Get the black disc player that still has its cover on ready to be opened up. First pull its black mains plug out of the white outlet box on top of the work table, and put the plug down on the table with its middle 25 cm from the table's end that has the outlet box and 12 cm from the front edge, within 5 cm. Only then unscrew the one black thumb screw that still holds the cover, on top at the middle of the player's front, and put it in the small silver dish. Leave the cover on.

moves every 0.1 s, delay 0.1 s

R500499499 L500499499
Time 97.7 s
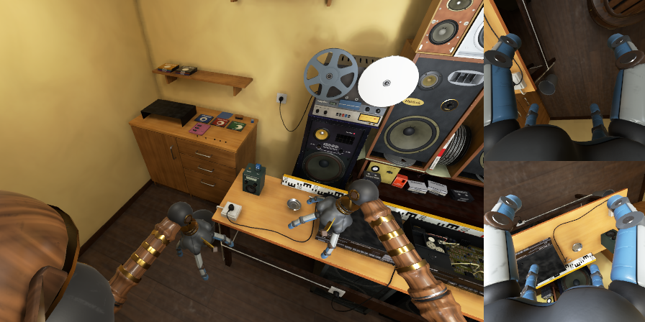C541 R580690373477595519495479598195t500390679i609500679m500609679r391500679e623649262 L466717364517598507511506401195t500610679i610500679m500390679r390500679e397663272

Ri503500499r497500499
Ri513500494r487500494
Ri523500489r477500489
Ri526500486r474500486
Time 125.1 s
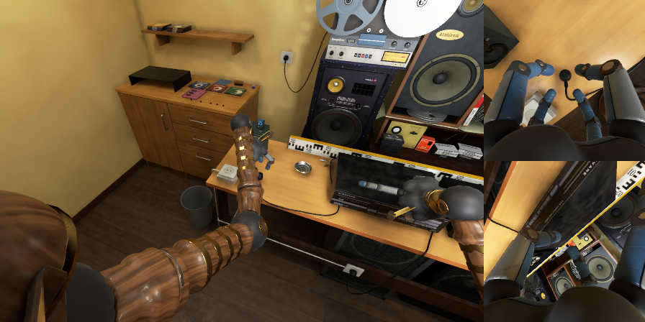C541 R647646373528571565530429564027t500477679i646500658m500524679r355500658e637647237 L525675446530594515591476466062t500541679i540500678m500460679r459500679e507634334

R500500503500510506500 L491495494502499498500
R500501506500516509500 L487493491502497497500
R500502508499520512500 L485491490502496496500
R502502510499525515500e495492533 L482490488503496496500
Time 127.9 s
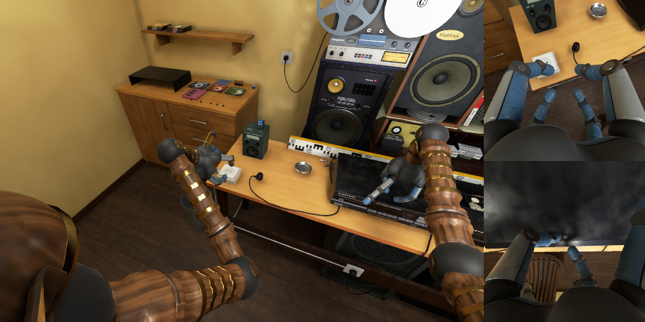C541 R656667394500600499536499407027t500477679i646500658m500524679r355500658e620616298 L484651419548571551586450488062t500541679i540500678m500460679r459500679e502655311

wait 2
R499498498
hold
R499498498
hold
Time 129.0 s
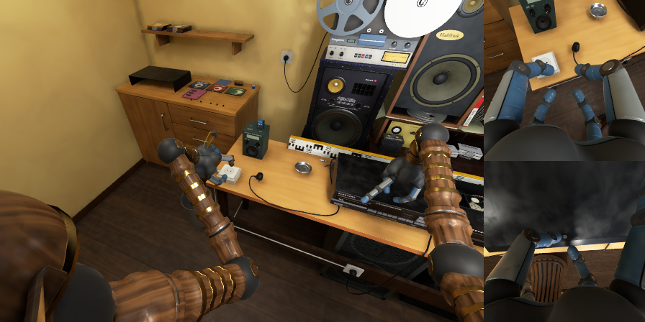C541 R656667394500600500527500404024t500479679i646500658m500522679r355500658e619617298 L484651419548571551586450488062t500541679i540500678m500460679r459500679e502654311

R500503500500521500500t500505500m500495500
R500502500500515499500t500505500m500495500
R499503499500507499500t500506500m500495500
R499506499500502500500t500506500m500495500
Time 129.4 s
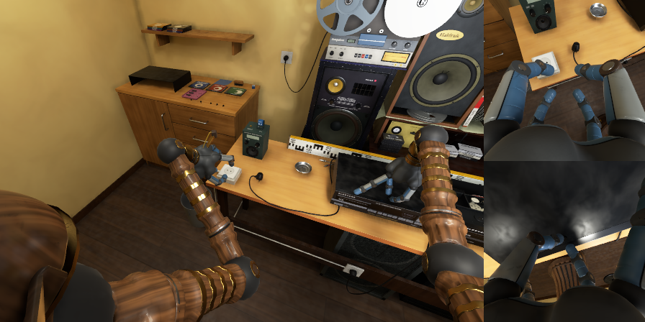C541 R656669395500600500497500400012t500485679i646500658m500517679r355500658e617618299 L484651419548571551586450488062t500541679i540500678m500460679r459500679e502654310

R500505499t500506500m500495500e503496501
R500504499t500502500m500494500
Rt500499500m500494500
R499503497t500503498m500496497
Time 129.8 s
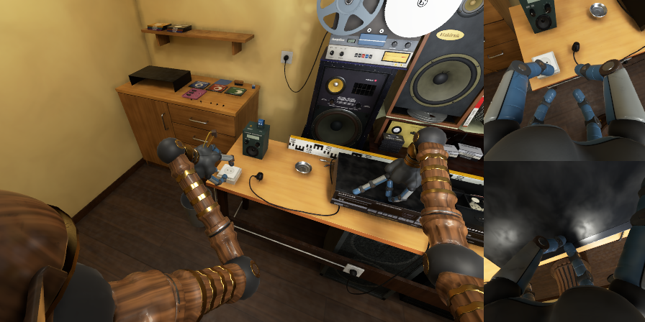C541 R657671395500600500495500400001t500491679i646500658m500512680r355500658e618618299 L484651419548571551586450488062t500541679i540500678m500460679r459500679e502654311

Rt500507496i496500503m500492494r501500501 L500499499
Ri494500505r503500503
Rt500507497i494500505r504500503
R499505497i495500504r504500503
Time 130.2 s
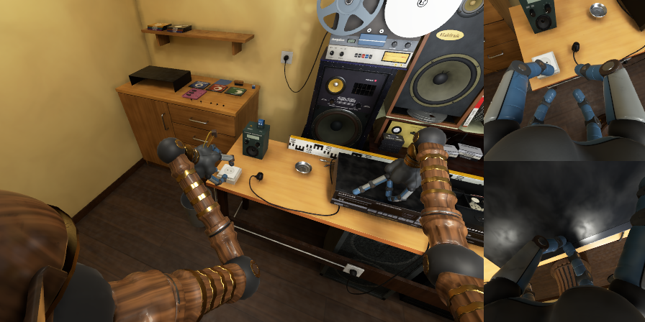C541 R657671395500600500495500400000t500492679i642500661m500509678r356500660e618618299 L484651419548571551586450488062t500541679i540500678m500460679r459500679e502654311

R499506497499496500500t500507497i494500504m500492496r503500503
R500507497499479500500t500507496i494500505m500491495r507500505
R500507497499460500500t500508495i494500504m500490494r508500506
R499506497500451500500i495500504
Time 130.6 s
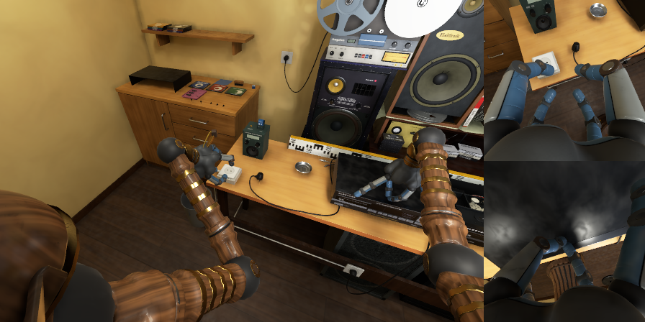C541 R657671396500600500508500400000t500493679i636500665m499509678r361500663e619617299 L484650419548571551586450488062t500541679i540500678m500460679r459500679e502654311

R500506497500450500500t500507496i494500504m501491495r506500504
R500506497499450500500t500507496i495500503m502490494r505500503e509493498
R500506498499450500500t500508496m502489494
R500506498500450501500t500509495i496500502m502487493r505500503
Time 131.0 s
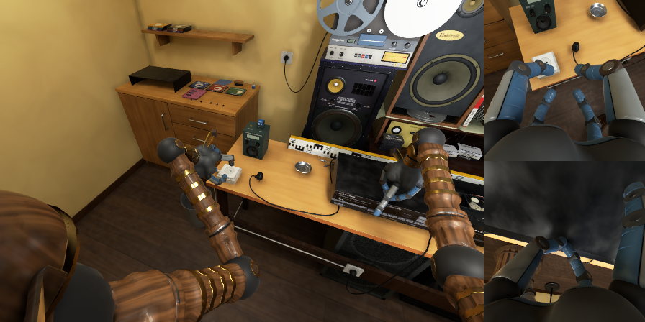C541 R657671395501600500574499432000t500494678i630500670m498509677r369500669e622617298 L484650419548571551586450488062t500541679i540500678m500460679r459500679e502654311

R500506498500449501500i496500502m502486492r505500503
R500506499499449501500t500510494i496500503m502485491r506500503
R499506499499450500500t500511493i495500503m502484490r505500503
R499506499500450500500t500512493i495500503m502483490r505500502e507493499 L500500499
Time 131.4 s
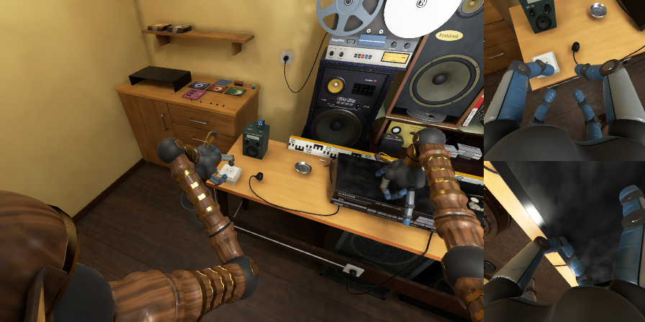C541 R657671395500600500600500502000t500494678i625500672m498509677r375500672e625614297 L484651419548571551586450488062t500541679i540500678m500460679r459500679e502654311

R499506499500450501500i495500502m502482489r505500502e507493499
R498506499500450501500t500512492i495500502m502481488r505500502e505494501
R498506500500449501500i496500502r504500502e504494501 L500499500
R497507500500449501500i497500502e503493501
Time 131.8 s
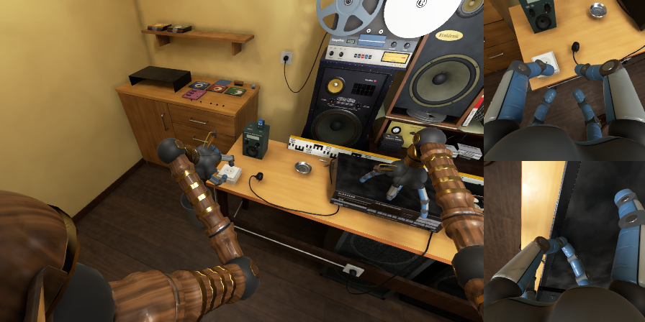C541 R657671395501600500572499570000t500495678i619500675m498509677r381500675e629612295 L484651419548571551586450488062t500541679i540500678m500460679r459500679e502655311

R497506499500450500500e505493502
R496506499500450500500i498500501r502500501e511487499
R496506499499450501500e513480499
R496506499499450501500e509482501
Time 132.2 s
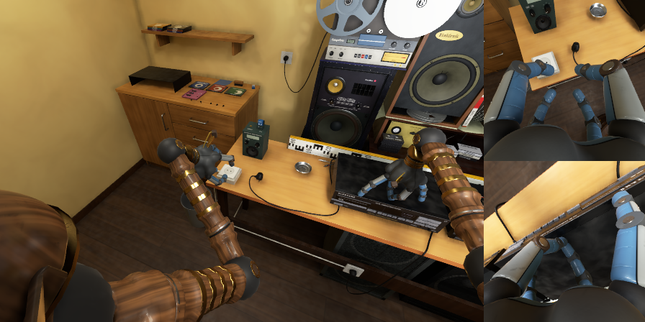C541 R657671395501600501504499600000t500495677i617500677m497508677r384500676e633608293 L484651419548571551586450488062t500541679i540500678m500460679r459500679e502654311

R496506498499451501500e503491500 L499500500
R496506498500452501500e501496502
R495506498500452501500e501496502
R495506498499452501500
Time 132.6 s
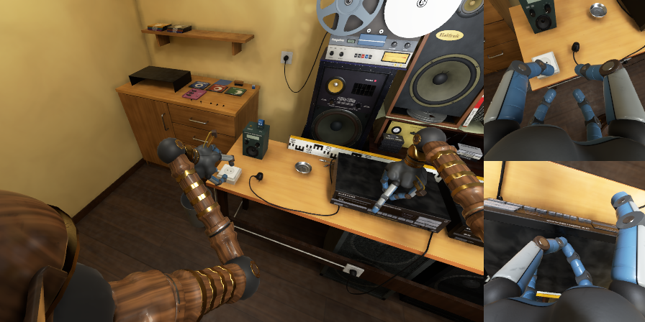C541 R657671395501600501429500571000t500494677i615500677m497508677r384500677e638602292 L484651419548571551586450488062t500541679i540500678m500460679r459500679e502654311

R496506498499452501500
R496506497499451501500
R496506497499451500500
R496506497499452500500
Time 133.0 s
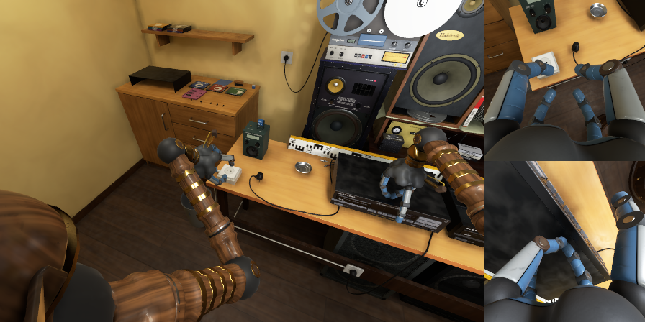C541 R657671395501600500400501505000t500494677i615500677m497508677r384500677e639600292 L484651419548571551586450488062t500541679i540500678m500460679r459500679e502654311

R496506497499452501500e498496502
R496506497499452501500e501490502
R497506497499452501500e503482503
R497507496499452501500e503482503
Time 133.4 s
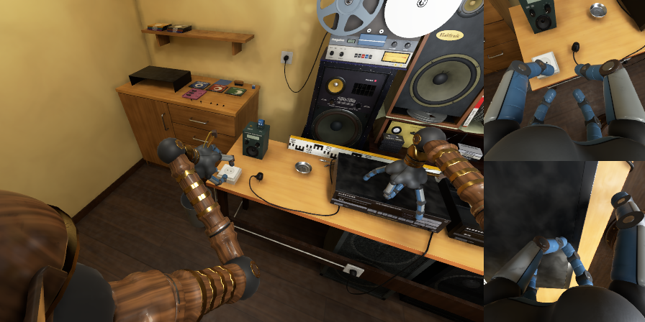C541 R657671396501600500416501445000t500494677i615500677m498508677r384500677e640597292 L484651419548571551586450488062t500541679i540500678m500460679r459500679e502654311

R498503496499464501500e501487503
R498497496499484501500
R498495497500509501500t500510494i504500498m502486491r496500498e496506502
R498495498500532500500t500499498i516500491m502498497r485500492e491515503
